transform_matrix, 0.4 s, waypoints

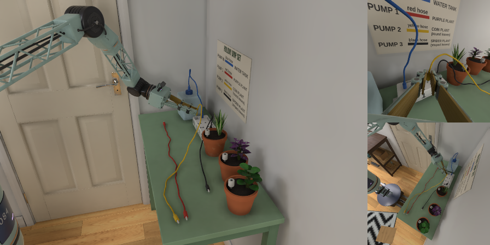R 906 541 138, 83 -46 -33, -51 -86 -8, 13. Camera 572 -754 776, 19 86 -47, 97 -22 -3
matrix: 0.248 -0.507 0.826 0.906 -0.229 -0.859 -0.459 0.541 0.942 -0.075 -0.328 0.138; gripper: 0.013

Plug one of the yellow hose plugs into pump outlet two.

matrix: 0.167 -0.424 0.890 0.957 -0.082 -0.905 -0.416 0.509 0.983 -0.004 -0.186 0.104; gripper: 0.000
